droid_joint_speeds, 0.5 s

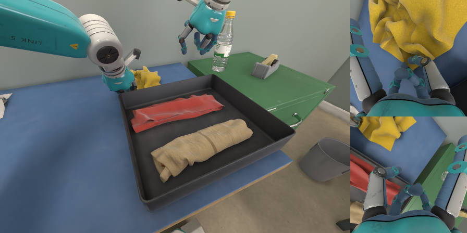R joints 111 60 -131 112 64 -33 -172, 514 -274 137, 45 5 -89, -13 -98 -12, 44, tips 0 -28 123, 98 0 106, 0 30 123, 17 0 79. L joints 81 2 -98 49 -119 48 -21, 588 -55 12, 51 -12 -85, -22 -98 0, 0, tips 0 6 121, 98 0 107, 0 -7 122, 17 0 79. Torso joints 467. Base. Head -26 43. Camera 151 -36 265, 66 -32 -68, -43 -90 0

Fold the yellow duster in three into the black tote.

[-0.03, -0.07, 0.02, -0.04, -0.05, 0.00, 0.01, 0.64, 0.000, 0.000, 0.000, 0.000, 0.000, 0.000, 0.000, 0.000, 0.000, 0.000, 0.000, 0.000, 0.02, 0.05, 0.02, 0.08, 0.00, 0.04, 0.09, 1.00, 0.000, 0.000, 0.000, 0.000, 0.000, 0.000, 0.000, 0.000, 0.000, 0.000, 0.000, 0.000, 0.000, 0.000, 0.000, 0.000, 0.00, 0.00]
